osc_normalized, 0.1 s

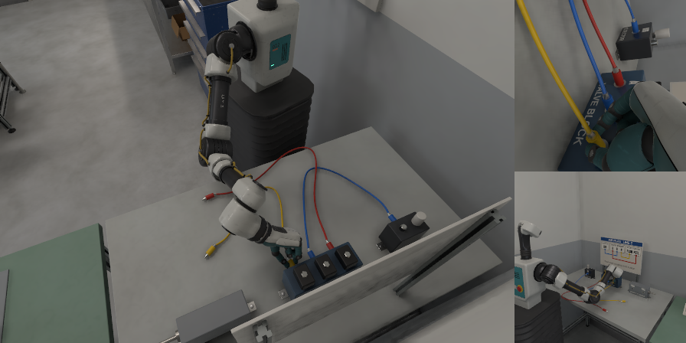R 617 -366 915, 56 -11 -82, 20 98 1, 3, tips 16 35 123, 17 59 126, 7 45 63, -10 42 56, -22 41 51. Base. Camera 807 -585 1700, -51 33 -80, 57 82 -3

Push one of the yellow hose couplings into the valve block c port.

[0.006, -0.003, 0.002, 0.000, 0.000, 0.000, 1.00, 0.000, 0.000, 0.000, 0.000, 0.000, 0.000, 0.000, 0.000, 0.000, 0.000, 0.000, 0.000, 0.000, 0.000, 0.000, 0.000, 0.000, 0.000]
